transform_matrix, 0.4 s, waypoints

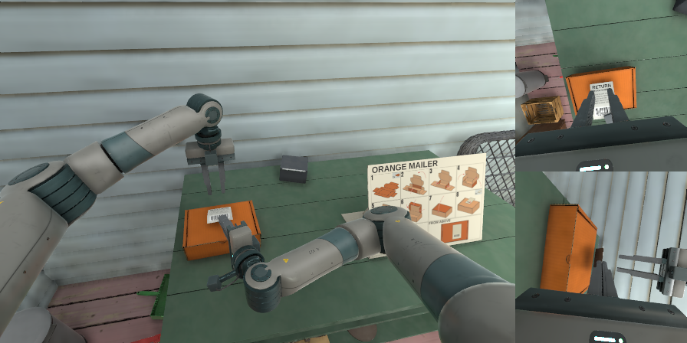R 588 -19 138, 94 23 -25, 26 -1 97, 0. L 682 -10 184, 0 0 -100, -1 -100 0, 30. Base. Camera 141 -20 652, 78 -18 -60, -22 -97 0
right matrix: -0.218 0.261 0.940 0.588 0.974 -0.005 0.227 -0.019 0.064 0.965 -0.253 0.138; gripper: 0.000
left matrix: 1.000 -0.014 -0.004 0.682 -0.014 -1.000 0.002 -0.010 -0.004 -0.002 -1.000 0.184; gripper: 0.030
base: 0.000 0.000 0.000

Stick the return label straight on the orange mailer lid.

right matrix: -0.216 0.262 0.941 0.588 0.974 -0.005 0.225 -0.020 0.064 0.965 -0.254 0.103
left matrix: 1.000 -0.014 -0.001 0.682 -0.014 -1.000 0.001 -0.010 -0.001 -0.001 -1.000 0.116
